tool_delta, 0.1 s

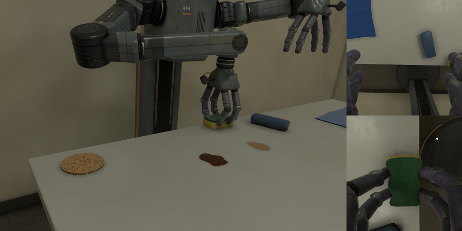R 180 304 914, 0 100 0, -53 0 85, 42, tips 22 -30 176, 22 32 176, -22 32 176, -22 -31 176. L 479 52 997, 0 100 0, -82 0 -57, 151, tips 22 88 176, 22 -88 176, -22 -88 176, -22 88 176. Camera 333, 2 32 95, 100 -6 0

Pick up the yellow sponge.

R501500495500500500485t500504499i500494499m500493499r500506499 L500500500
